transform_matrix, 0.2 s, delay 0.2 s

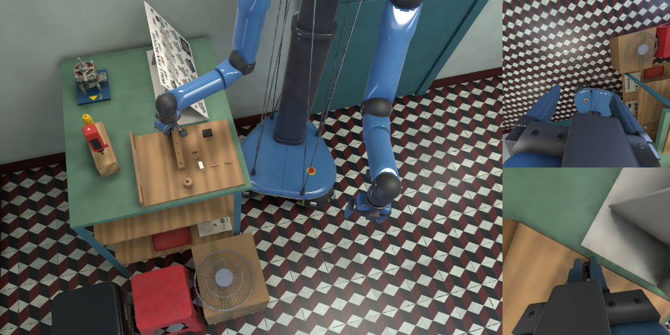R 305 -501 25, -15 -15 -98, -89 45 7, 17. L 594 231 158, 0 0 -100, 0 -100 0, 94. Base. Camera 1103 -108 1356, -46 -3 -89, -15 99 4
right matrix: -0.428 -0.891 -0.152 0.305 -0.880 0.449 -0.153 -0.501 0.204 0.069 -0.976 0.025; gripper: 0.017
left matrix: 1.000 0.000 0.000 0.594 0.000 -1.000 0.000 0.231 0.000 0.000 -1.000 0.158; gripper: 0.094
base: 0.000 0.000 0.000

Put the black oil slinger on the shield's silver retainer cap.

right matrix: -0.428 -0.891 -0.152 0.307 -0.880 0.450 -0.152 -0.515 0.204 0.069 -0.977 0.046; gripper: 0.011
